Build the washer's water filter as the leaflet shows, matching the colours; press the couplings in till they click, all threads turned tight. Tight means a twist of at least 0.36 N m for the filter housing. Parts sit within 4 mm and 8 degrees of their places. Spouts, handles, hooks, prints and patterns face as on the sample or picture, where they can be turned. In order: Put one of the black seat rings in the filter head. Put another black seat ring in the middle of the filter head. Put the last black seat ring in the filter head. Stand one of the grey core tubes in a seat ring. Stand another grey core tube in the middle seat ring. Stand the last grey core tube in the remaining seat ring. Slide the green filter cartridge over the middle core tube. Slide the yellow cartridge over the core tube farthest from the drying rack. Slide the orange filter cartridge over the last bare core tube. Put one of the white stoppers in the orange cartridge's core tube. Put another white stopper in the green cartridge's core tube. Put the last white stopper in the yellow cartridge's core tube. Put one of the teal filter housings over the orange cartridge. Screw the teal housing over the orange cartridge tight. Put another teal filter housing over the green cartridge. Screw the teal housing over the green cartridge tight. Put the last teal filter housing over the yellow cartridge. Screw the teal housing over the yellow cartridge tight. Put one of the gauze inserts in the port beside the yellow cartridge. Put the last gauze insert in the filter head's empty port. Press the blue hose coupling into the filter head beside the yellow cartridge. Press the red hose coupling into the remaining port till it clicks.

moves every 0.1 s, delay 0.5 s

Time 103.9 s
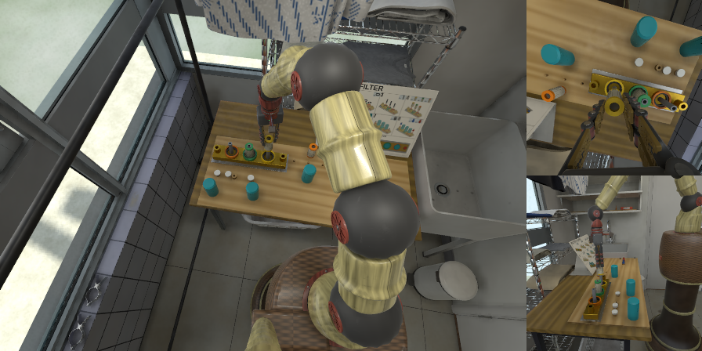C564 R507717400500600500401500487035e527574327

R501499499
hold
hold
hold
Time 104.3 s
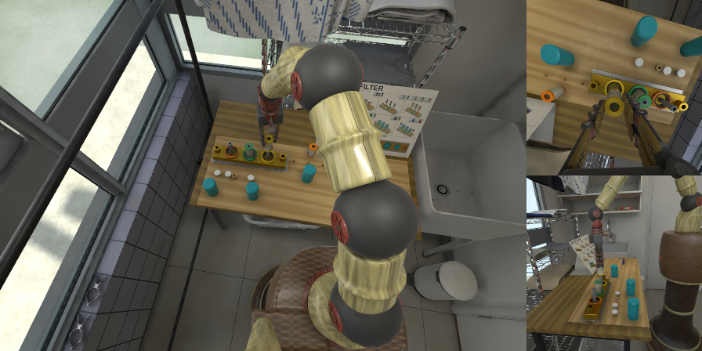C564 R507717399500600500401500487035e527574327

R501502499
R501508499
R501517498
R501522499
R501525499
R501523499
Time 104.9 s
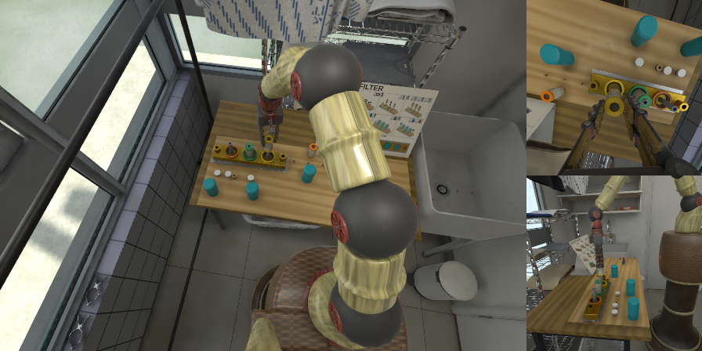C564 R507718400500600500401500487035e527574327

R501519498
R501513498
R501508499
R501506499500500500511
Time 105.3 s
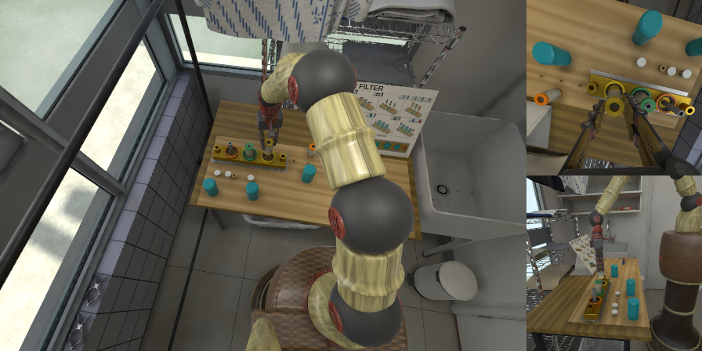C564 R507725399500600499401500487035e526579330

R501503499
R501501498
hold
hold
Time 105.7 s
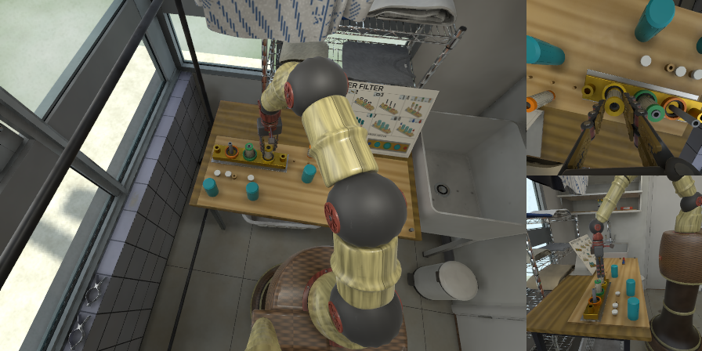C564 R507734399500600499401500487035e525585333

hold
hold
hold
R501493499
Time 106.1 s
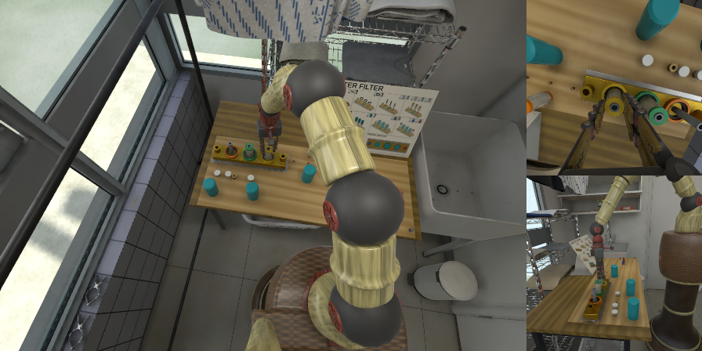C564 R507736399500600499401500487035e525587334

R501487499500500500505
R502479499
R506475500
R517476503501503500500
R529482503500507500500
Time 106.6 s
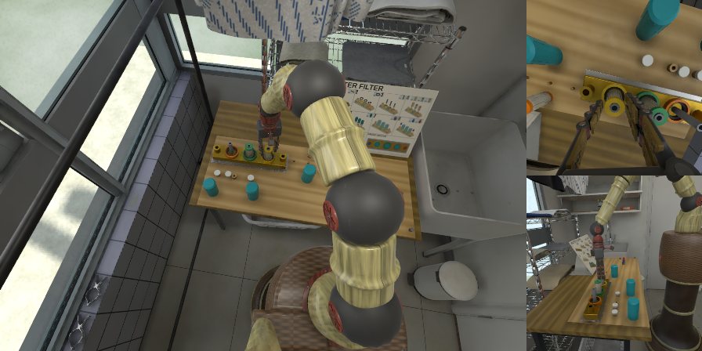C564 R507737399500600499401500487046e525587334

R541489505500510500500
R548495507500512500500
R551500507500512500500
R551502507500512500500
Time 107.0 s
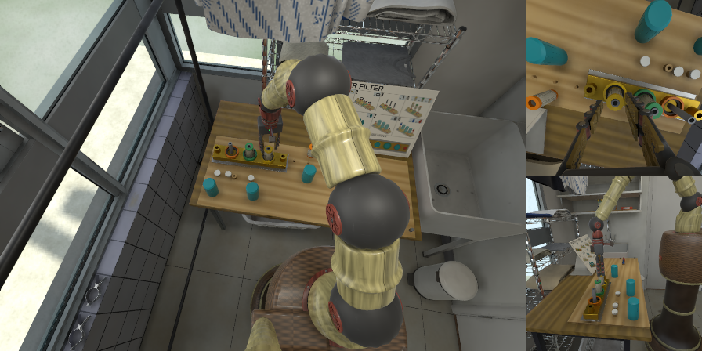C564 R508729400500600500401500487046e527581331

R550504506500513500500
R549506506500513499500
R544510505500511499500
R538513504501509499500
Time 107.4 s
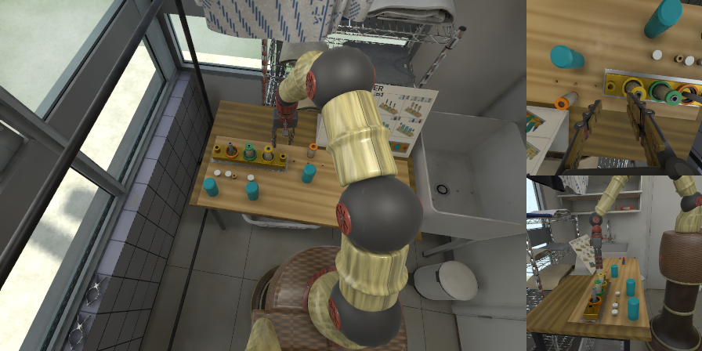C564 R524725402500600500400500501051e536578331

R528515503501506499500
R517515501500503500500
R508512500500502500500
R503508499
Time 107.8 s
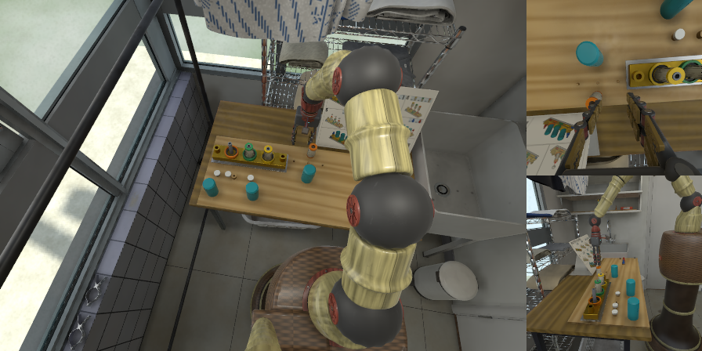C564 R546727406499600499402499520051e547581334

hold
R500500498
hold
hold
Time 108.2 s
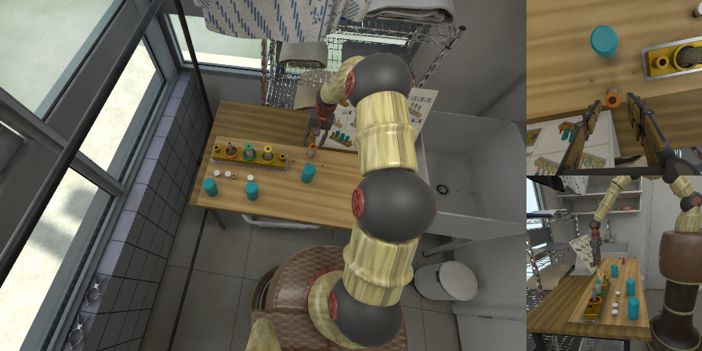C564 R558734407499600499405499530051e554586337

R501502500
R501506499
R501512499
R501514499
